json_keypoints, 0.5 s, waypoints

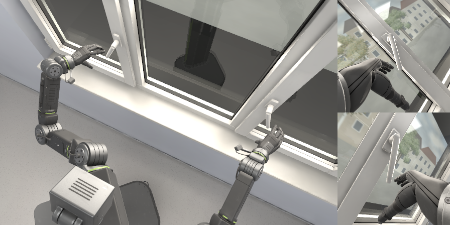R 767 74 1291, 49 43 -76, 76 21 61, 81, tips 13 -10 103, 18 89 104, 3 90 105, -11 90 102, -24 88 86. L 185 651 1309, 57 21 -80, -75 -27 -60, 81, tips 13 10 103, 18 -89 104, 3 -90 105, -11 -90 102, -24 -88 86. Camera 262 -52 2221, 15 35 -92, 94 -33 3
{"right": {"points": [707.4, 22.8, 1381.9, 728.4, 63.2, 1260.0, 804.9, 84.6, 1321.8], "thumb": [12.6, -10.4, 103.3], "index": [17.7, 89.0, 104.3], "middle": [3.3, 89.7, 105.3], "ring": [-10.5, 90.0, 102.2], "little": [-23.6, 87.9, 85.7]}, "left": {"points": [117.1, 626.6, 1404.7, 147.3, 637.9, 1278.7, 222.9, 664.8, 1339.3], "thumb": [12.7, 10.3, 103.3], "index": [17.7, -89.0, 104.3], "middle": [3.3, -89.5, 105.3], "ring": [-10.6, -90.1, 102.1], "little": [-23.6, -87.9, 85.7]}}

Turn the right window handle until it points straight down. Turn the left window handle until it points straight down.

{"right": {"points": [689.5, 50.1, 1369.3, 710.3, 91.5, 1247.7, 786.8, 112.6, 1309.6], "thumb": [12.5, -10.3, 103.3], "index": [17.8, 89.0, 104.3], "ring": [-10.6, 89.9, 102.2], "little": [-23.6, 87.8, 85.8]}, "left": {"points": [148.9, 604.9, 1387.9, 179.3, 615.7, 1261.8, 254.5, 643.6, 1322.5]}}
